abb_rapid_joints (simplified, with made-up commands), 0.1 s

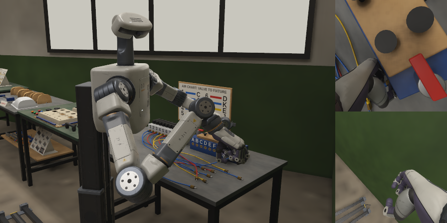R joints 27 38 -14 127 34 -103 32, 499 -258 317, 0 0 -100, 100 0 0, 16, tips 17 25 106, 17 69 108, 6 44 74, -10 41 66, -22 40 60. L joints 36 62 -61 65 77 -57 152, 520 531 35, 60 -29 -75, 65 -37 66, 1, tips 18 -36 106, 18 -60 107, 6 -46 63, -10 -43 56, -22 -42 50. Torso joints 884. Base. Camera 479 -1259 728, -19 96 -22, 98 20 0
T_ROB_R: MoveAbsJ [27.3,37.7,-13.6,127.3,34.0,-103.4,32.2], v10, fine, tool0;
T_ROB_R: g_MoveTo 15.9;
T_ROB_R: Set_thumb [16.8,25.4,106.4];
T_ROB_R: Set_index [17.3,68.7,108.0];
T_ROB_R: Set_middle [5.9,43.7,74.4];
T_ROB_R: Set_ring [-9.8,40.6,66.0];
T_ROB_R: Set_little [-21.7,39.5,59.6];
T_ROB_L: MoveAbsJ [36.5,62.0,-60.9,65.1,77.2,-57.5,151.6], v10, fine, tool0;
T_ROB_L: g_MoveTo 1.3;
T_ROB_L: Set_thumb [17.9,-36.3,105.6];
T_ROB_L: Set_index [18.3,-59.8,106.7];
T_ROB_L: Set_middle [6.5,-45.5,62.6];
T_ROB_L: Set_ring [-9.8,-43.4,56.0];
T_ROB_L: Set_little [-22.0,-42.3,50.4];
Set_torso [884.2];
Set_base [0.0,0.0,0.0];

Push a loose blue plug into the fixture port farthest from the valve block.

T_ROB_R: MoveAbsJ [27.7,37.4,-14.1,126.7,33.7,-103.4,32.1], v30, fine, tool0;
T_ROB_R: g_MoveTo 16.1;
T_ROB_R: Set_thumb [16.9,24.6,106.4];
T_ROB_R: Set_index [16.6,68.7,108.0];
T_ROB_R: Set_middle [5.9,43.8,74.5];
T_ROB_R: Set_ring [-9.9,40.6,65.5];
T_ROB_R: Set_little [-21.6,39.5,59.6];
T_ROB_L: MoveAbsJ [34.7,61.8,-58.3,61.5,83.8,-54.5,146.1], v150, fine, tool0;
T_ROB_L: g_MoveTo 0.0;
T_ROB_L: Set_thumb [23.0,-61.6,89.1];
T_ROB_L: Set_index [24.3,-36.5,88.4];
T_ROB_L: Set_middle [6.5,-45.5,62.7];
T_ROB_L: Set_ring [-9.9,-43.4,56.1];
T_ROB_L: Set_little [-21.7,-42.3,50.4];
